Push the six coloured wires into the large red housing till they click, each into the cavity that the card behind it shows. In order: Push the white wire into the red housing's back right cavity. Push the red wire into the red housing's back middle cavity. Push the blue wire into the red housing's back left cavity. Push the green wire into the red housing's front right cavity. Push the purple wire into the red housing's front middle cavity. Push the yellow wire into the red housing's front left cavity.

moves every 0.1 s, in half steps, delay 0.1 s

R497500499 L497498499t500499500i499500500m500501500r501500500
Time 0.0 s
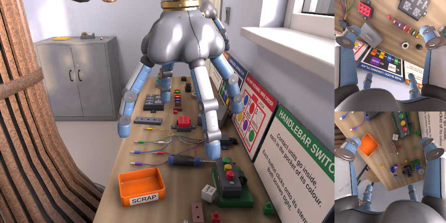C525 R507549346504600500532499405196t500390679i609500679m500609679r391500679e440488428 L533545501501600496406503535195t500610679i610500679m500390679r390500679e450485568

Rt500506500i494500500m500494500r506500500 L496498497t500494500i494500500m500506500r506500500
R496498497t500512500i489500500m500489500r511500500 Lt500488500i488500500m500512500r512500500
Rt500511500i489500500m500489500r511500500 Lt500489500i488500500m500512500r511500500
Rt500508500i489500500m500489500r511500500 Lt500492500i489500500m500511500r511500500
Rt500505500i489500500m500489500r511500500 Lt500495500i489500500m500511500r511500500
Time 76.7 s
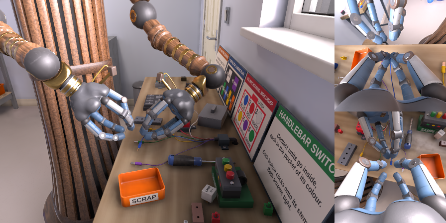C525 R462589408566574513463547420036t500472678i528500679m500528679r472500679e342514469 L482596412424553463443471577006t500513680i513500679m500487679r487500679e474515510

R440492489e471492513 L473496496r501501500
R449494489 L469496496r502501500
R459494492 L467498497m500502499
R472496495 L473498496m500503498
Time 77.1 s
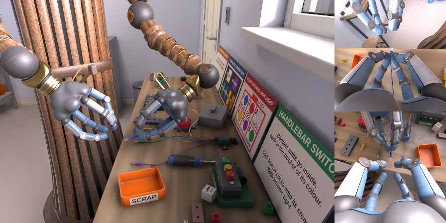C525 R451587406566574513463547420036t500472678i528500679m500528679r472500679e337512472 L476596411424553463443471577006t500513680i513500679m500487679r487500680e471515511

R481500499 L478496498500500500500
R491500500 L484498500
L487498500m501502499
L491498500r503501498
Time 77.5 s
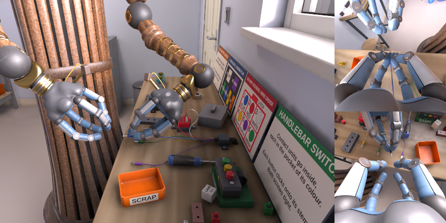C525 R449587405566574513463548420036t500472678i528500679m500528679r472500679e336512473 L473595410424554463443471577006t500513679i513500679m499487679r486500680e470516512

L496498502m502503499
L505498504r504501498
L512496505r504501498
L517494507m502503499
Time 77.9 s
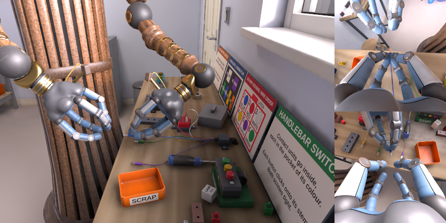C525 R449587405566574513463548420036t500472678i528500679m500528679r472500679e336512473 L475595410424553464443471577005t500513680i513500679m500488679r487500680e470515512

L519494506t500499499r504500498
L514496504
Lt500498499
Lt500498499m500502499r504500498
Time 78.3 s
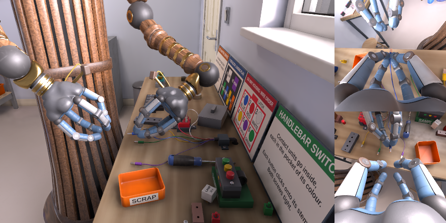C525 R449587405566574513463548420036t500472678i528500679m500528679r472500679e336512473 L478594411424553463443471577005t500513679i513500679m501488679r487501679e472515511

hold
L499496503501500497500r504499497
L508488511505496488500t500498499
L518478520510494476500i498500499
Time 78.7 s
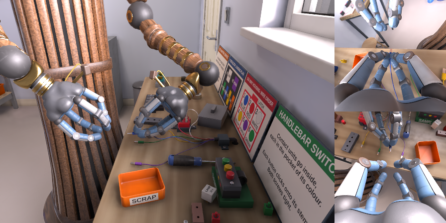C525 R449587405566574513463548420036t500472678i528500679m500528679r472500679e336512473 L479593412426557464441472576005t500513679i513500679m501488679r488500679e470516513

L520476528512492468500t500497499
L521478534512490468500m499501499
L520480537512490468500
L518482538514490467500
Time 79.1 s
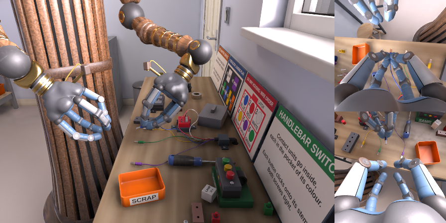C525 R449587405566574513463548420036t500472678i528500679m500528679r472500679e336512473 L484589419445576465430481569005t500512679i513500679m501488679r487500679e459516523

L515484537514490467500t500498499
R502498499 L516486539514492467500t500498498i497500499
R515498490500498500500 L516488539514492467500i497500498m499502499
R533498480498494501500 L515490540514492467500
